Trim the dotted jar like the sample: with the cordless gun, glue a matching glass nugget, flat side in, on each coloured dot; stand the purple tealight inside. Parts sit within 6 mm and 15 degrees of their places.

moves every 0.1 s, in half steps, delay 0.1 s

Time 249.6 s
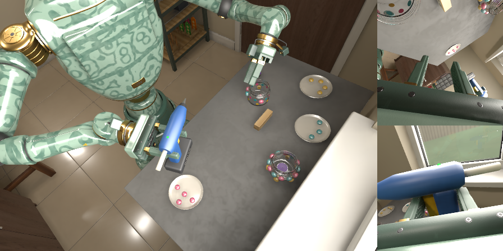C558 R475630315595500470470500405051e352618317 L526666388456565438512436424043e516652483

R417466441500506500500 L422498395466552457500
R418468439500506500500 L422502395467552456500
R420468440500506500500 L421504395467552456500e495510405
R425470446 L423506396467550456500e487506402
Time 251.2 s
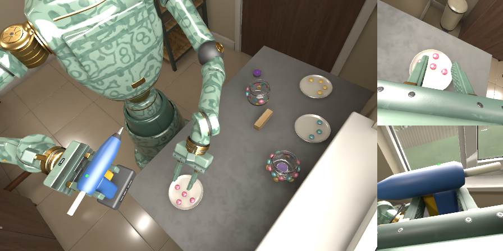C558 R441617291593501462462500407051e320608327 L467686308457570444417493555043e496648411

L495522494
hold
hold
hold
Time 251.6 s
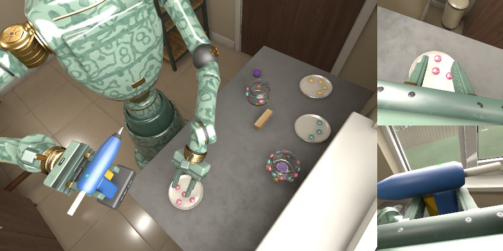C558 R441617291593501462462500407051e320608327 L465691306458571443419500559043e493648409

hold
L500508500500500500480
L500518500
L500528500
L500536500
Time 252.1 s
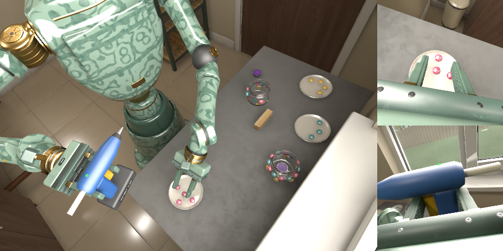C558 R441617291593501462462500407051e320608327 L466693306458571443419500559043e492648409

L500538500498500499500
L500534500
L500522500
L499512502
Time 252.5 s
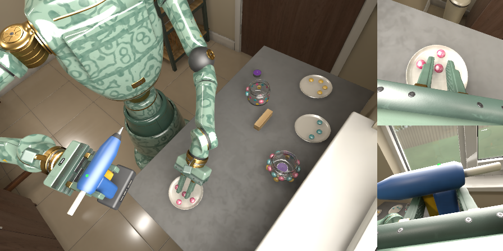C558 R441617291593501462462500407051e320608327 L466701305458571443419500559023e488650408

L499506502
hold
hold
L502498501500500500491
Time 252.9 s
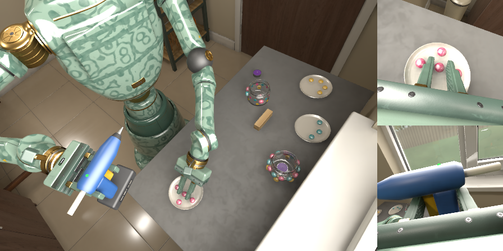C558 R441617291593501462462500407051e320608327 L466703305458571443419500559023e487650408

hold
hold
hold
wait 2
L499490502
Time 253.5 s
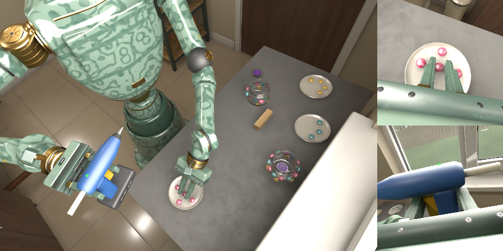C558 R441617291593501462462500407051e320608327 L466703305458571443419500559018e487650408

L499478502500498500500
L504456505504494505500e516502511
L508434510508488510500
L514418522512476518500
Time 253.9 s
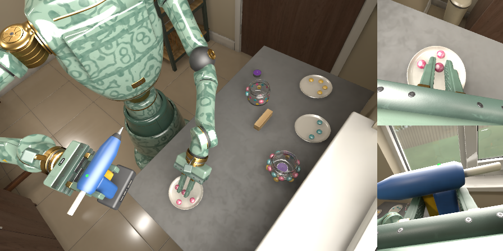C558 R441617291593501462462500407051e320608327 L466697306459571443417497556018e490650409

L522412532516466526500
R507500507 L531418543523458533500
R515504513501498498500 L537434552526454537500
R529508522 L543450561526450540500
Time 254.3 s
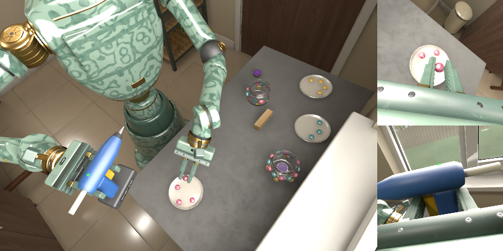C558 R442618291593500463463500407051e320608327 L472679313460571442408474531018e499650415

R541514533500498500500 L546464568527448543500e528524558
R557518544500496500500 L547468569527448543500e521524558
R569522552500494500500 L548470567526448540500
R577526558500494500500e572516472 L548468567526446540500
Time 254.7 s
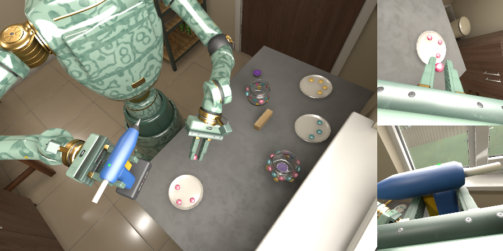C558 R452621299594500465465500406051e327610323 L482671327462570440417446489018e506654427

R579528562500496500500e580518475 L548468567527446543500
R581528563500496500500e584522480 L547470569525448544500
R579528562500494500500 L546470568524450543500
R581528563500494500500 L547470569525448541500e520502552
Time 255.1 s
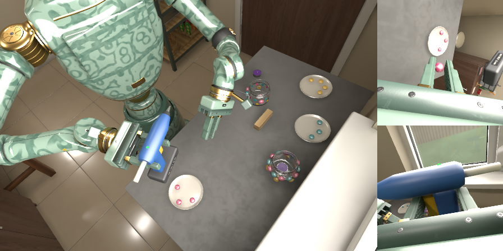C558 R469628311595500468468500405051e344615318 L492665341464570439449430450018e510657439

R579528562500494500500 L548470567525448541500e526494554
R581528563500494500500 L548470567524448543500
R581526563500494500500 L547468569523448545500
R581526563500494500500 L547468569523448545500
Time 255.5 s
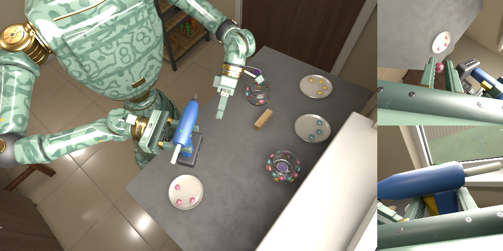C558 R487634324596500472472500404051e363622318 L502658355467571437494432427018e514656450

R579526562500494500500 L547468569524448543500
R579528562502494501500 L546470568524448543500
R579528562503494499500e584520533 L547470569523448545500
R576528559501494498500 L548470567522448546500
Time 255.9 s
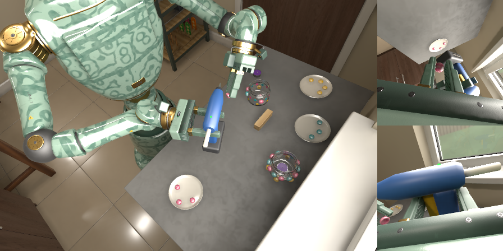C558 R504640337597500476476500403051e382628322 L512651370469571437543451424018e516656460

R572524554500494500500 L548468567520448545500
R559520545 L547468566521448544500e501496530
R546516536500496500500 L543470561521450541500
R531512526 L533476544517458536500
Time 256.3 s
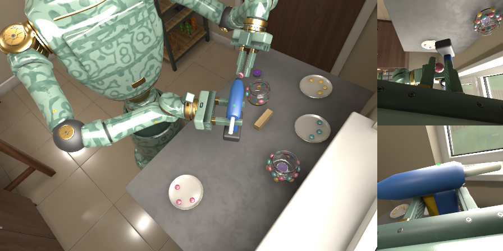C558 R519646348598500480480501402051e398632331 L522645384471571435580481443018e517655468

R519506515 L520482524512468528500
R508502506 L506488499506482516500e511490502
L495494482503492507500e509490494
L490498479
